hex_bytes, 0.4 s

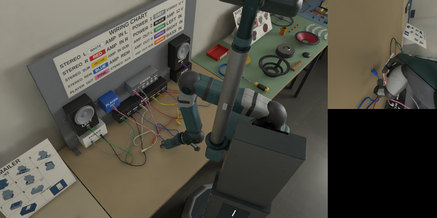R 18 1303 849, -22 70 68, -90 12 -42, 12, tips 17 28 107, 18 66 108, 6 43 74. Base. Camera 1326, 0 77 64, 100 0 0

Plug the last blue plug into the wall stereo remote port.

8AF8218AB800800800DF2800800800800800800800800800800800800
